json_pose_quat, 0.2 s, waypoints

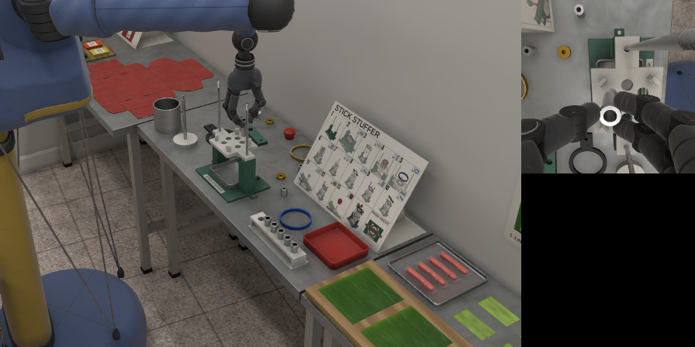R 611 -225 228, -1 -1 -100, -100 -3 1, 12, tips 0 -19 176, 15 15 178, -15 16 178. Base. Camera -201 -2009 1330, 36 75 -56, 90 -43 1
{"arm": {"position": [0.611, -0.225, 0.228], "rotation": [0.007, 0.719, -0.695, -0.002], "gripper": 0.012, "thumb": [0.000, -0.019, 0.176], "index": [0.015, 0.015, 0.178], "middle": [-0.015, 0.016, 0.178]}, "base": [0.000, 0.000, 0.000]}

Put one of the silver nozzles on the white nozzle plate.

{"arm": {"position": [0.607, -0.223, 0.207], "gripper": 0.000, "thumb": [0.000, -0.012, 0.174], "index": [0.015, 0.010, 0.176], "middle": [-0.015, 0.010, 0.176]}, "base": [-0.001, 0.000, 0.000]}
